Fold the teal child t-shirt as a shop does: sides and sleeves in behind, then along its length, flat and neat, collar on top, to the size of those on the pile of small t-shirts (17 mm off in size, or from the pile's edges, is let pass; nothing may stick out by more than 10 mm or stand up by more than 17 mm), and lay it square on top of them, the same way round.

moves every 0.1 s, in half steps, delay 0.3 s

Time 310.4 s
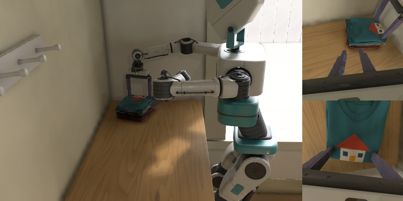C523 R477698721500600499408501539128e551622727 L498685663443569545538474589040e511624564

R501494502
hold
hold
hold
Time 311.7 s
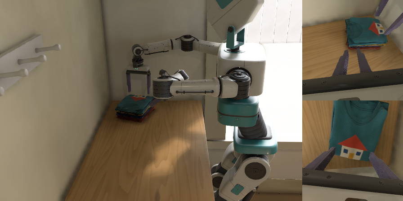C523 R476691720498600501404498527114e552618728 L496686665444571543538476589027e511623566

R481498482508468506500 L488504509495502497500
R480498480508468506493 L488504509495500497495
R478498479508468508500 L489504511495500497500
R473498478508468508493 L488506509495502497497
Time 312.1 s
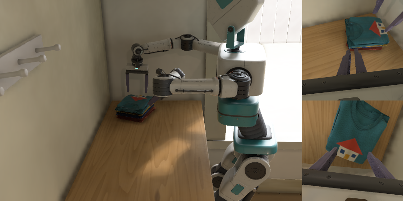C523 R473689716493600504400493504100e551617727 L493686667446574541538478590013e511623568

R473500478510468508500 L488506509495502497500
R473500478510468506493 L488506509495500497500
R474500480508468506500 L488506509495500497500
R474500480508468508493 L490506509495502497500
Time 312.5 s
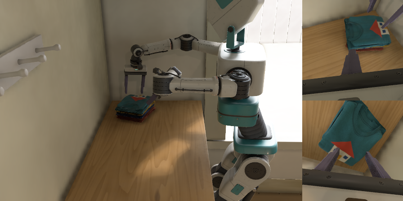C523 R468688712486599508403488479086e550617724 L491688670448576538538481590000e511622571

R474500480508468508500 L491506511495502497500
R474500482510470506493 L491506511496500499500
R477500483510472506500 L490506509495500497500
R477502485512474505493 L490508509493502498500
